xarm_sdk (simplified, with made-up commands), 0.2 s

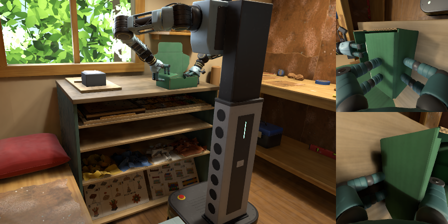R 488 -129 856, -4 56 -83, -7 83 56, 12, tips 19 -19 109, 19 9 106, -19 10 106, -19 -17 105. L 467 69 918, 5 -70 -72, -7 71 -70, 39, tips 19 29 118, 19 -26 117, -19 -26 117, -19 26 117. Base. Camera -917 883 1180, 82 -50 -29, -51 -86 4
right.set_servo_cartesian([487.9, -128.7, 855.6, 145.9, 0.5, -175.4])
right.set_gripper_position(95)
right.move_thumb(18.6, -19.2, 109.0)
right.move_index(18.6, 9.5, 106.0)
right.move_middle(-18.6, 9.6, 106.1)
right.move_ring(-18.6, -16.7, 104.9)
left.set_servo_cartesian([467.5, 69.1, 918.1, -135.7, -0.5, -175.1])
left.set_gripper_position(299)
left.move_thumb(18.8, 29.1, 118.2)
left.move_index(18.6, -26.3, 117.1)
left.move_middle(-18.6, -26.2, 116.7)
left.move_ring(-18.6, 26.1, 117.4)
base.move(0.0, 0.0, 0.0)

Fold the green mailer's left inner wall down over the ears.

right.set_servo_cartesian([488.1, -129.1, 847.8, 145.0, -0.2, -175.0])
right.set_gripper_position(4)
right.move_thumb(18.6, -18.8, 108.9)
right.move_index(18.6, 4.4, 102.1)
right.move_middle(-18.6, 4.6, 102.1)
right.move_ring(-18.6, -14.9, 107.5)
left.set_servo_cartesian([470.1, 63.5, 894.2, -154.2, -0.2, -175.0])
left.set_gripper_position(116)
left.move_thumb(18.8, 21.2, 113.7)
left.move_index(18.6, -13.4, 111.0)
left.move_middle(-18.6, -13.1, 110.3)
left.move_ring(-18.6, 13.6, 111.3)
base.move(0.0, 0.1, 0.0)
